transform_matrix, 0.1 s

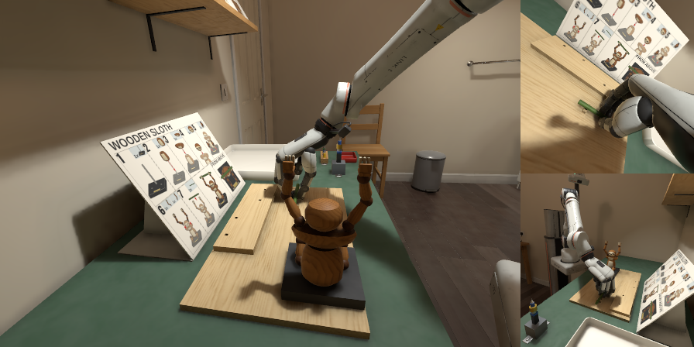R 632 -141 37, 0 -1 -100, 92 38 0, 5, tips 22 54 177, 33 80 178, 12 80 178, -14 57 89, -30 56 80. Camera 315 462 360, 55 -75 -35, -82 -57 -6
matrix: -0.383 0.924 0.004 0.632 0.924 0.383 -0.007 -0.141 -0.008 0.001 -1.000 0.037; gripper: 0.005; thumb: 0.022 0.054 0.177; index: 0.033 0.080 0.178; middle: 0.012 0.080 0.178; ring: -0.014 0.057 0.089; little: -0.030 0.056 0.080

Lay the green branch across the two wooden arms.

matrix: -0.392 0.920 0.003 0.628 0.920 0.392 -0.007 -0.136 -0.007 0.000 -1.000 0.060; gripper: 0.000; thumb: 0.026 0.095 0.157; index: 0.029 0.060 0.169; middle: 0.008 0.059 0.167; ring: -0.014 0.058 0.085; little: -0.029 0.057 0.077
